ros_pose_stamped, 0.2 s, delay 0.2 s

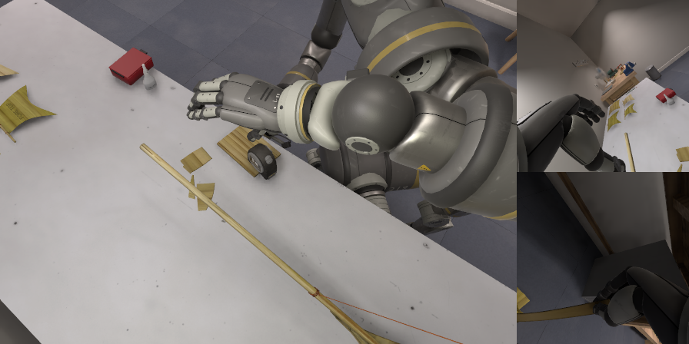R 522 -89 444, 18 -37 -91, 88 47 -2, 0, tips 13 35 103, 18 44 106, 3 42 106, -10 38 102, -23 40 92. L 571 273 1093, 37 -26 -89, -74 50 -45, 66, tips 12 0 104, 18 -79 105, 4 -78 106, -11 -79 102, -23 -80 90. Camera 578 566 1466, -8 -48 -87, -99 14 1
right_pose: {position: {x: 0.5225, y: -0.0892, z: 0.4444}, orientation: {x: 0.502, y: 0.838, z: -0.116, w: 0.177}}
right_gripper: {position: 0.0000}
right_thumb: {thumb_x: 0.0135, thumb_y: 0.0354, thumb_z: 0.1031}
right_index: {index_x: 0.0180, index_y: 0.0441, index_z: 0.1055}
right_middle: {middle_x: 0.0032, middle_y: 0.0424, middle_z: 0.1056}
right_ring: {ring_x: -0.0104, ring_y: 0.0379, ring_z: 0.1025}
right_little: {little_x: -0.0234, little_y: 0.0399, little_z: 0.0917}
left_pose: {position: {x: 0.5710, y: 0.2727, z: 1.0931}, orientation: {x: -0.458, y: 0.858, z: -0.206, w: 0.108}}
left_gripper: {position: 0.0660}
left_thumb: {thumb_x: 0.0122, thumb_y: 0.0002, thumb_z: 0.1043}
left_index: {index_x: 0.0177, index_y: -0.0787, index_z: 0.1054}
left_middle: {middle_x: 0.0036, middle_y: -0.0781, middle_z: 0.1055}
left_ring: {ring_x: -0.0107, ring_y: -0.0786, ring_z: 0.1020}
left_little: {little_x: -0.0231, little_y: -0.0801, little_z: 0.0898}

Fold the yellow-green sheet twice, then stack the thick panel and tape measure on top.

right_pose: {position: {x: 0.5261, y: -0.0889, z: 0.4183}, orientation: {x: 0.503, y: 0.838, z: -0.115, w: 0.180}}
right_thumb: {thumb_x: 0.0160, thumb_y: 0.0659, thumb_z: 0.0846}
right_index: {index_x: 0.0150, index_y: 0.0191, index_z: 0.0905}
right_middle: {middle_x: 0.0052, middle_y: 0.0264, middle_z: 0.0956}
right_ring: {ring_x: -0.0104, ring_y: 0.0378, ring_z: 0.1025}
right_little: {little_x: -0.0233, little_y: 0.0399, little_z: 0.0917}
left_pose: {position: {x: 0.5711, y: 0.2727, z: 1.0934}, orientation: {x: -0.457, y: 0.858, z: -0.207, w: 0.108}}
left_gripper: {position: 0.0661}
left_index: {index_x: 0.0177, index_y: -0.0789, index_z: 0.1054}
left_middle: {middle_x: 0.0037, middle_y: -0.0783, middle_z: 0.1055}
left_ring: {ring_x: -0.0107, ring_y: -0.0787, ring_z: 0.1020}
left_little: {little_x: -0.0229, little_y: -0.0800, little_z: 0.0896}
